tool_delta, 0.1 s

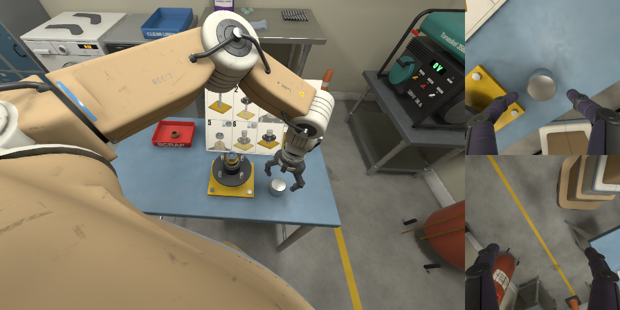R 517 294 -96, 0 100 0, -81 0 58, 126, tips 0 -74 146, 0 74 147. L 163 550 292, 0 100 0, 78 0 -63, 73, tips 0 45 146, 0 -45 147. Base. Head 36 54. Camera 629, 0 81 59, 100 0 0

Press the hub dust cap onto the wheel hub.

R500500500 L500499502500500500501t500501500i500499500 B500500500
